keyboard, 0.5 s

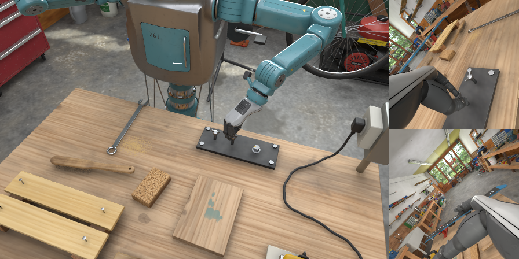R -226 270 729, 77 14 -63, -64 10 -76, 96, tips 15 -12 123, 21 106 124, 4 106 125. L 125 689 611, 1 100 0, 78 0 62, 6, tips 26 -33 124, 16 -63 125, 7 -45 63. Camera 1609, 0 74 68, 100 0 0

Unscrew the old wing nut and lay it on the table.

L> a12 r16 w4 e24 z9 thumb -7 3 0 index 0 -2 0 middle -1 1 9
